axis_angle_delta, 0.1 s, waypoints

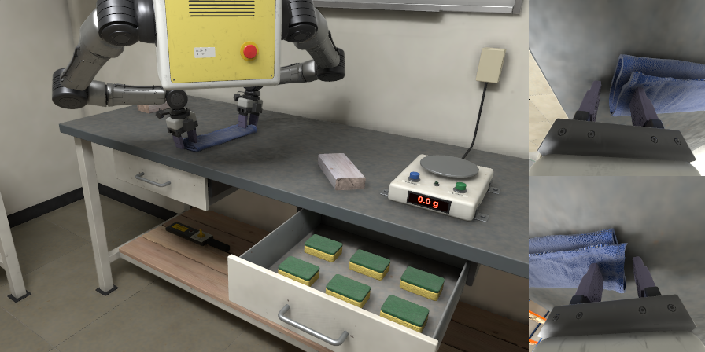R 487 -208 192, -9 15 -98, 50 -85 -17, 48. L 332 60 191, 9 -15 -98, 49 -85 17, 48. Base. Camera -1157 212 700, 88 -26 -40, -28 -96 1

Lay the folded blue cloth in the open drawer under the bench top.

right position: 0.0 0.0 -1.3; rotation: -0.57 -0.53 0.63 0.1; gripper: 3.2
left position: 0.1 0.0 -1.3; gripper: 3.2
base: 0.0 0.0 0.0
